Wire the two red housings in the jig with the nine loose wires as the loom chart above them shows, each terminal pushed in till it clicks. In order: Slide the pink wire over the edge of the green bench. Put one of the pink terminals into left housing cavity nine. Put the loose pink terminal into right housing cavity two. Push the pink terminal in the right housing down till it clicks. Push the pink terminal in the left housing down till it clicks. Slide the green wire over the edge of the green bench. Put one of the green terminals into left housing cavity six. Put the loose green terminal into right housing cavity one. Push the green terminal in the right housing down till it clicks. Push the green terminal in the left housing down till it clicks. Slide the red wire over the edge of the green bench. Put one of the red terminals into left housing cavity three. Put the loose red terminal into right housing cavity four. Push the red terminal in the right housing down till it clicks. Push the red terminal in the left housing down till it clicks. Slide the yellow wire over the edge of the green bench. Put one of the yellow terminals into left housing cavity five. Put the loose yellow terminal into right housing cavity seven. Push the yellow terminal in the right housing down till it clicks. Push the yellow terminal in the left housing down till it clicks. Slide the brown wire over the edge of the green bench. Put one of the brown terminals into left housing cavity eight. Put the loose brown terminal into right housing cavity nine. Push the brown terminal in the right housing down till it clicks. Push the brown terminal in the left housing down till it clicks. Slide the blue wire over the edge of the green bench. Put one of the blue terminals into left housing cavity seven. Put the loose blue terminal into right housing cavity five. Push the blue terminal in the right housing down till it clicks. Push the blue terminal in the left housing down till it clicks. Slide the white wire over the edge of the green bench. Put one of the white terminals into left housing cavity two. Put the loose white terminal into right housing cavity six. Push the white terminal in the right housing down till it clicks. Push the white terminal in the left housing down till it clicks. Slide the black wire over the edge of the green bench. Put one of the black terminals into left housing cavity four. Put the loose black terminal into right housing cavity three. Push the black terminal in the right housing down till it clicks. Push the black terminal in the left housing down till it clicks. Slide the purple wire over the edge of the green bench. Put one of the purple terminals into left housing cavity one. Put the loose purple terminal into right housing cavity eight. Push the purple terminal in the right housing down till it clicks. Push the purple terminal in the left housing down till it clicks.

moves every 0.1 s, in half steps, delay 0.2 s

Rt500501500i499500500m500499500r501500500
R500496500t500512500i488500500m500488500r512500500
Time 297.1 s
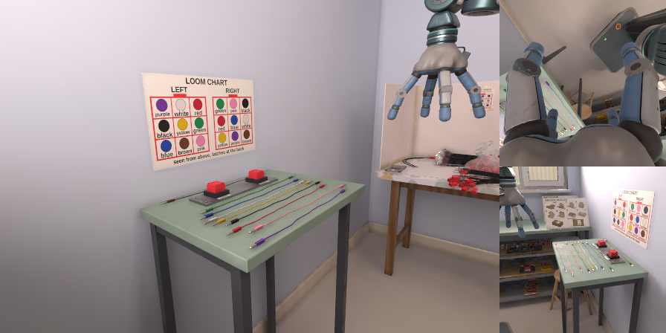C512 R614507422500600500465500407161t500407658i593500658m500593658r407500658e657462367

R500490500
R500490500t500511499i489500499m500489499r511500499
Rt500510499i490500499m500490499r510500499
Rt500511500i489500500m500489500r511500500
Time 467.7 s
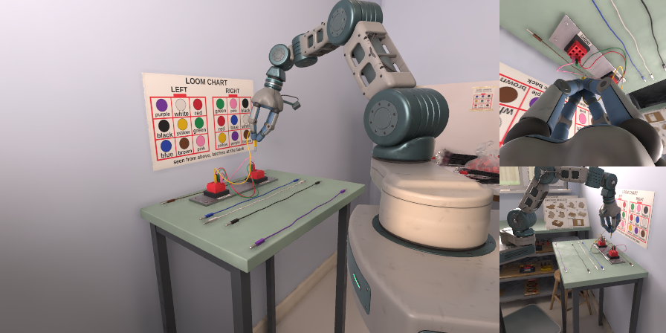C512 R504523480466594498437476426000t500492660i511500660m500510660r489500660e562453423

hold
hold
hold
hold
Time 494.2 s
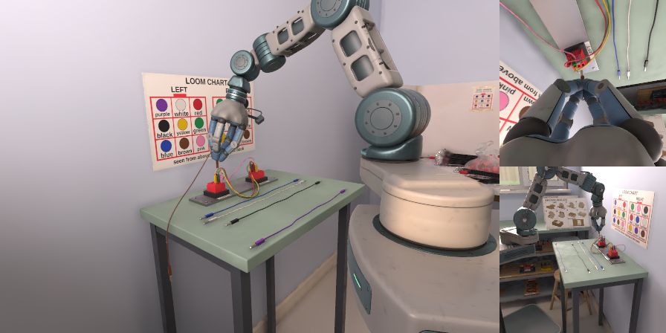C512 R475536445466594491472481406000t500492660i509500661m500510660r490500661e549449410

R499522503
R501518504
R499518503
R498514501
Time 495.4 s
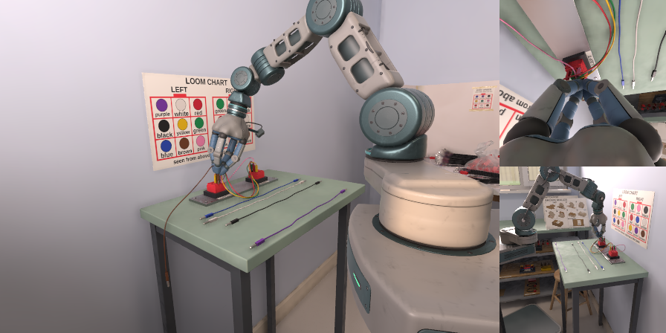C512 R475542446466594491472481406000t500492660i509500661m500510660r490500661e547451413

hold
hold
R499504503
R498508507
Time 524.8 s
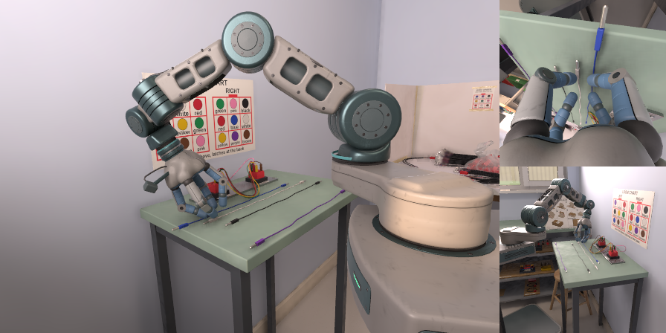C512 R469559405549587507488499599036t500472658i524500656m500528658r472500657e498471388

R461502459i508500503
R470502471i509500503
R480496480
R486490484t500501500i508500503m500498500r501500500
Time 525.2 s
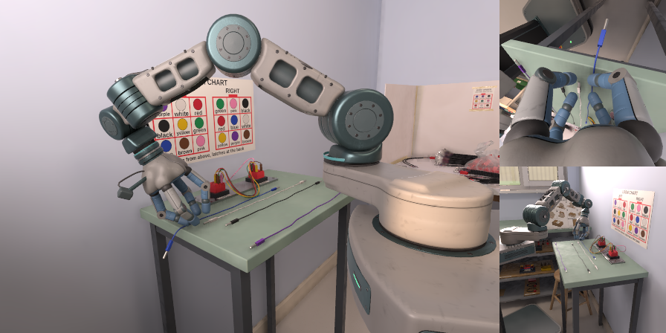C512 R462559398549587507488499599036t500472658i525500656m500528658r472500657e492473383

R482488481505500502500t500505498i496500499m500492497r507500498
R476488475510500505500t500517492i472500486m500473486r526500487
R467496469520498508500t500507497i486500494m500489495r510500496
R462508467528498511500t500516492i474500485m500476486r523500486
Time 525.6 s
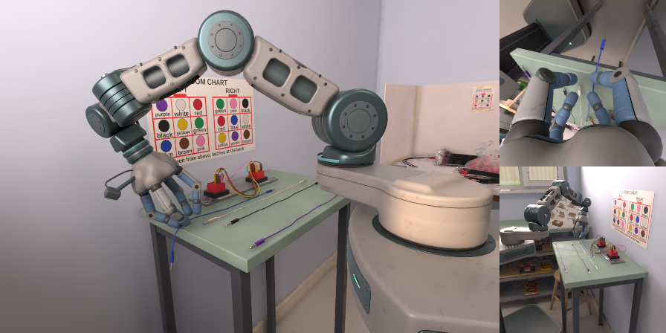C512 R458557393547588510488496599021t500479655i522500656m500519655r480500655e489471378

R460516466532498512500t500497502i502500502m500502502r498500502
R462518465533498513500t500507497i487500494m500488494r513500494
R465516470530496512500t500489506i513500507m500513507r487500507
R475512477522496509500t500491505m500513506
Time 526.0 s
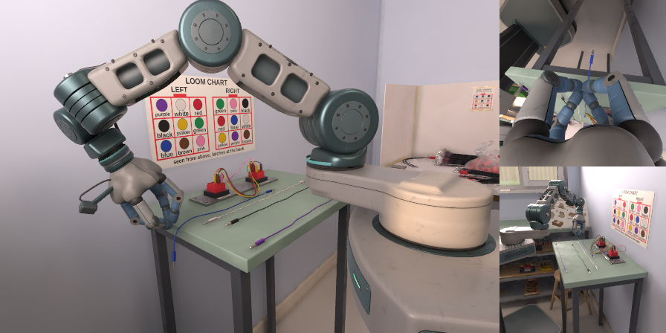C512 R448560386538587532488471595005t500487652i510500651m500510651r490500651e482472365

R485506488512498504500
R494502496
hold
hold
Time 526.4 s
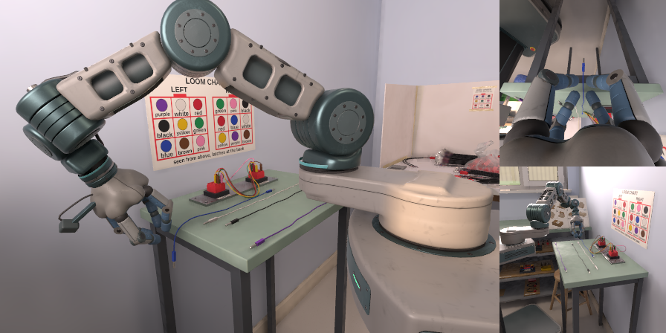C512 R445561384536585539488463592027t500477657i523500657m500523657r477500657e479474358

R500502500
R503518503499500503500
R505536507
R509554512495500504500e515532529
R509564512493500505500e521536535
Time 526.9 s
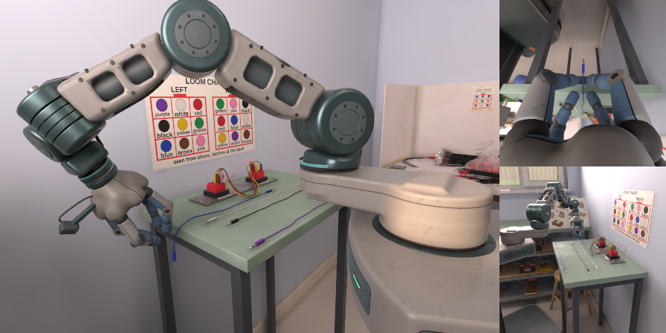C512 R446565385535585539488463592028t500477657i523500657m500523657r477500657e480476360

R518550519495500504500e523524532
R518530521497500503500t500505500i495500500m500496500r504500500e523512528
R517514517e518502521
R512506515t500505500i495500500m500496500r504500500
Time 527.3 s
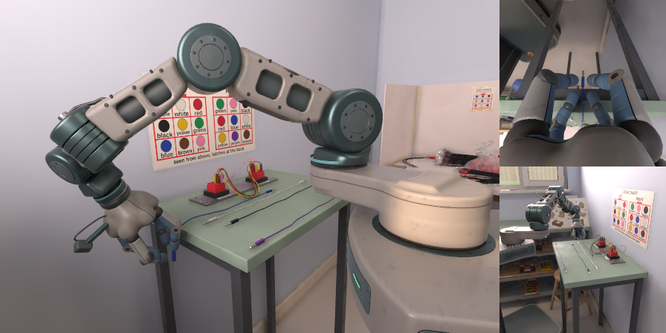C512 R448575388533587537489465593028t500477657i523500657m500523657r477500657e484482366

R505504509t500505500i495500500m500496500r504500500
Rt500505500i495500500m500496500r504500500
Rt500505500i495500500m500496500r504500500
Rt500505500i495500500m500496500r504500500
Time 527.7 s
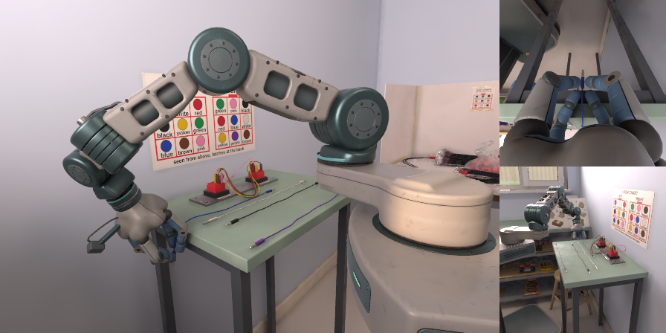C512 R450577390533587536489466593016t500484657i517500657m500519657r482500657e486482368

Rt500505500i495500500m500496500r504500500
Rt500505500i495500500m500496500r504500500
Rt500505500i494500500m500496500r505500500
Rt500506499i493500499m500495500r505500500
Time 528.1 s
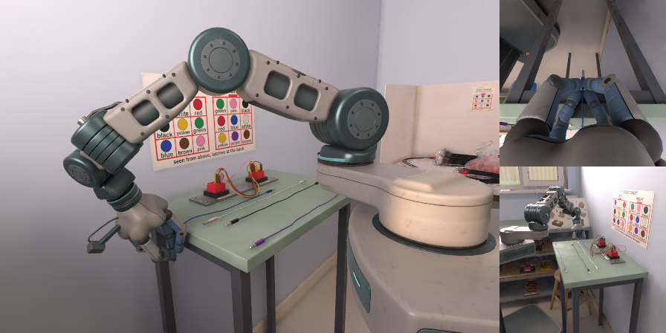C512 R450577390533587536489466593006t500489658i512500658m500514657r486500657e486482368

Rt500508499i492500499m500494500r506500500
Rt500509498i491500498m500493499r507500499
Rt500504498i490500498m500492499r508500499
Rm500490498r510500498
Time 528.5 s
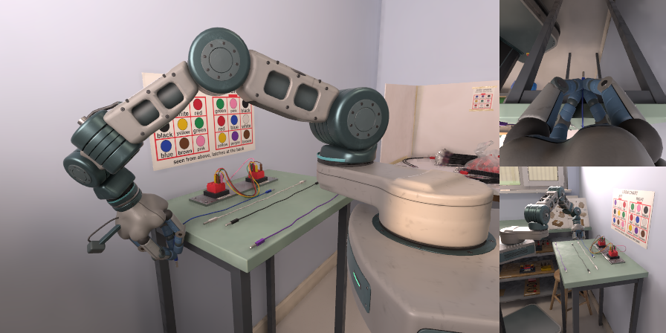C512 R450577390533587536489466593003t500490660i511500660m500513659r487500659e486482368

Rm500489497r511500497
Rt500514493i483500490m500485491r515500491
Rt500515493i481500489m500484490r516500490
hold
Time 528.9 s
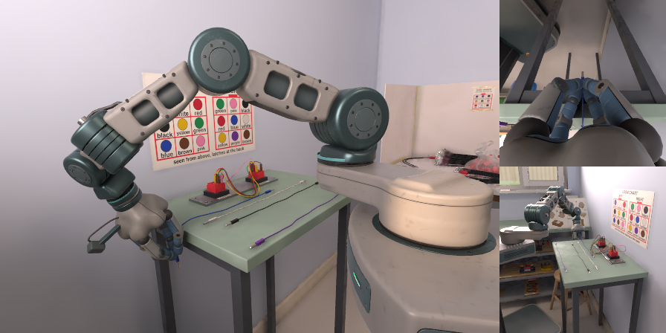C512 R450577390533587536489466593002t500490660i510500662m500511661r489500661e486482368

Rt500512495i484500492m500487493r513500493
R500498500
R499480498500492500500t500512494
R499460496500482500500
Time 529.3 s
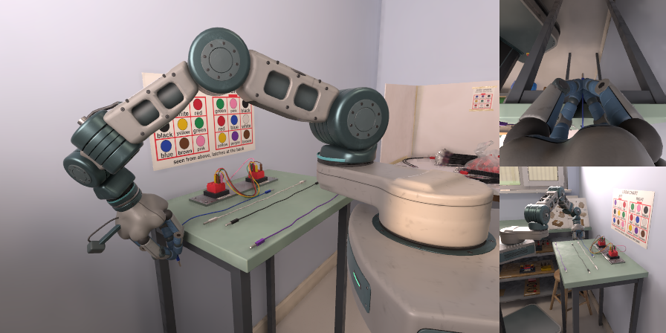C512 R450577390533587536489466593001t500491660i510500661m500511660r489500660e486482368

R497438492503474501500r514500493
R497422491503466501500
R496412489502460499500
R498408490504460499500
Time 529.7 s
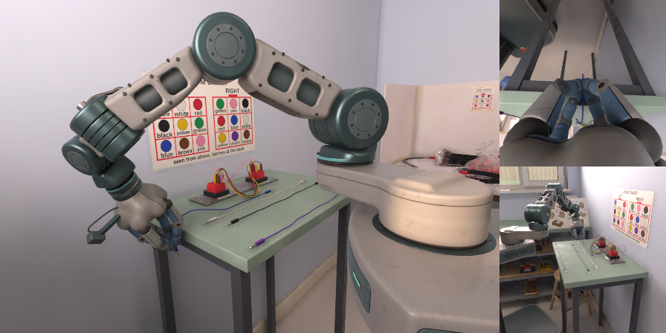C512 R450564389524587542472465589001t500491660i510500661m500511660r489500660e491472365

R500404489504454500500
R502398489504448500500
R505396492504448500500
R505400492504446500500
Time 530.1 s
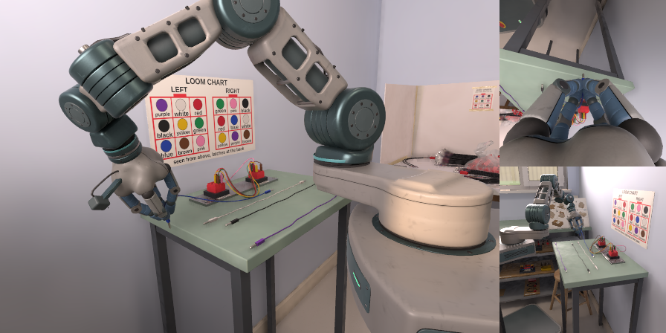C512 R449546387510587549447463577001t500491660i510500661m500511660r489500660e502457363

R505402490504446500500
R507404491504446500500
R505406492504446500500
R506408493506446500500
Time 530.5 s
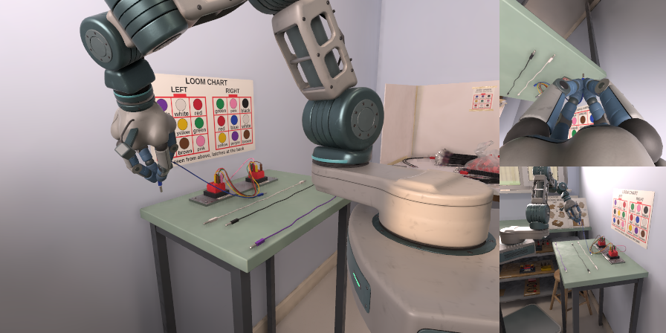C512 R450524385488585551422461548001t500491660i510500661m500511660r489500660e519446367

R506408493506446498500
R505408492504444499500
R506406493504444500500
R506404493504446500500
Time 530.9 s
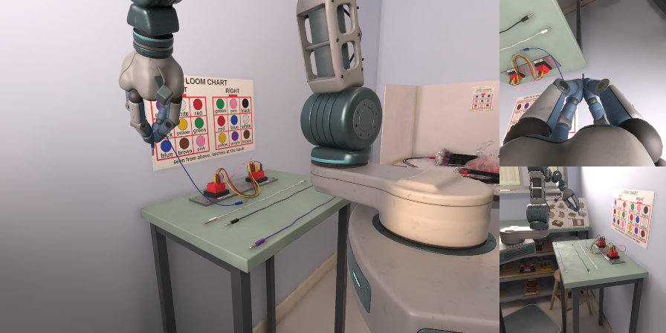C512 R450501383466584543409460507001t500491660i510500661m500511660r489500660e533441374

R504404492504446500500
R504404494504446500500
R512420504504446499500
R518446515503446497500
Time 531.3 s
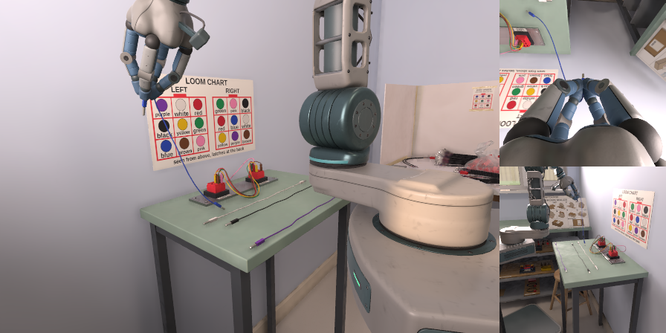C512 R451483381452583530413459473001t500491660i510500661m500511660r489500660e542440381

R526494531502456495500
R537540544502466493500
R545570547499472492500
R548582548499474492500
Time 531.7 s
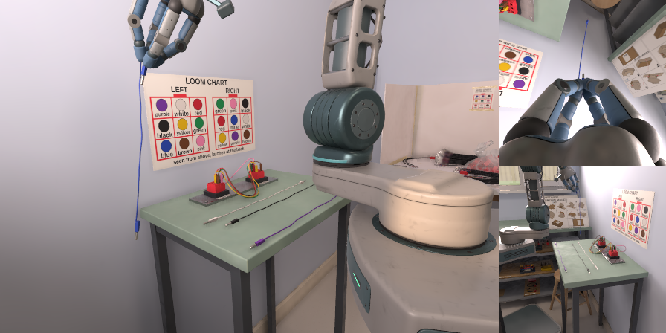C512 R455476385447584514426462444001t500491660i510500661m500511660r489500660e557441387

R548586548498474490500
R548586548498474490500
R547586553497474491500
R544584556497474491500
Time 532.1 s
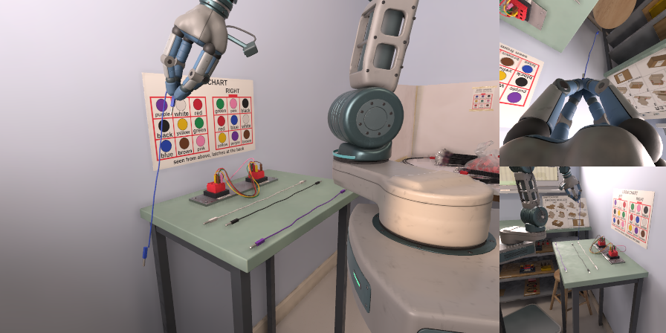C512 R465493396451587505437468430001t500491660i510500661m500511660r489500660e570441386

R538578563498474490500
R531570574500474489500e474502529
R523558585501474491500
R512544596501476491500
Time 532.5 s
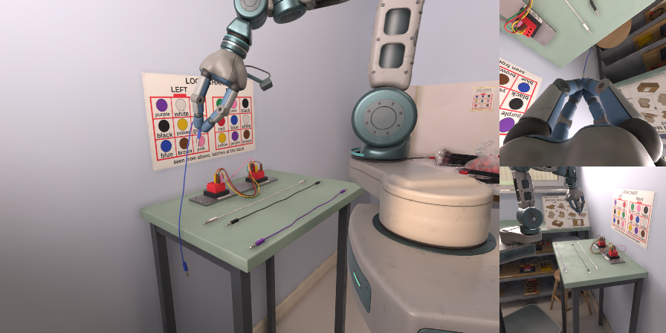C512 R474510408457590495450471419001t500491660i510500661m500511660r489500660e567440389

R499532601501478491500
R491522603501480491500
R487520597500482494500
R483524585500486496500
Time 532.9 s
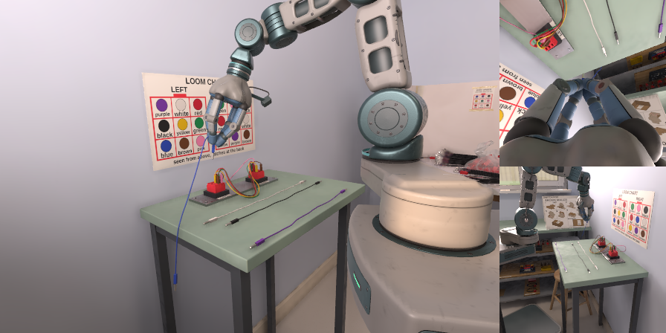C512 R476519429465593488463475411001t500491660i510500661m500511660r489500660e555444402

R482528560501492497500
R484524532502496499500
R489516510
hold
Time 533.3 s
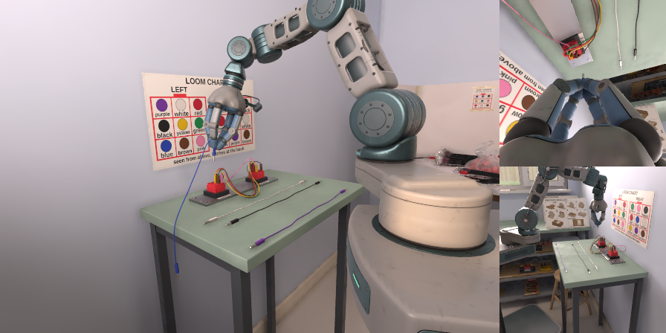C512 R473525445469594485471475407001t500491660i510500661m500511660r489500660e546450413

hold
R500500500
R500500500
hold
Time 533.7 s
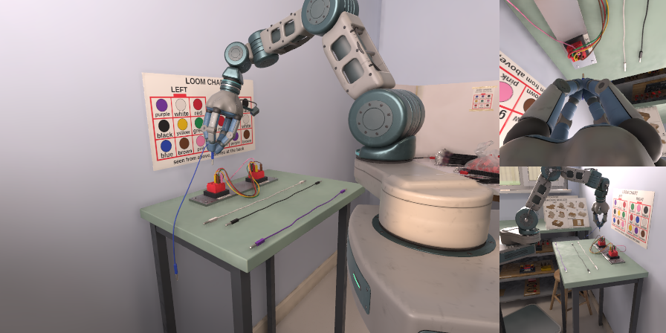C512 R472526445469594485471476407001t500491660i510500661m500511660r489500660e545450413

hold
hold
hold
hold
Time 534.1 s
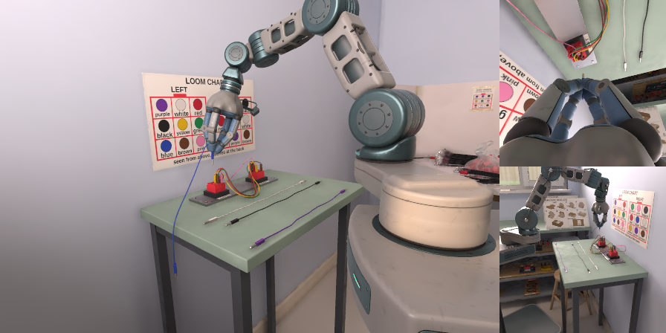C512 R472526445469594485471476407001t500491660i510500661m500511660r489500660e545450413

hold
hold
hold
hold
